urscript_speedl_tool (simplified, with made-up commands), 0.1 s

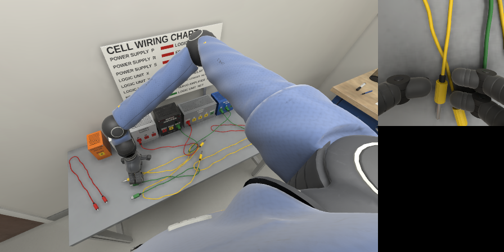R -261 820 329, 0 100 -4, 11 -4 -99, 22, tips 0 -23 159, 15 22 160, -15 22 160. Base. Head -26 52. Camera 828, 0 79 62, 100 0 0

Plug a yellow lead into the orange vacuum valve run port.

speedl(in_tool([0.000, 0.000, 0.000, 0.00, 0.00, 0.00]), a=5)
rq_move(219)
set_thumb([0.000, 0.000, 0.000])
set_index([0.000, 0.000, 0.000])
set_middle([0.000, 0.000, 0.000])
set_base([0.000, 0.000, 0.00])
set_head([0.00, 0.00])
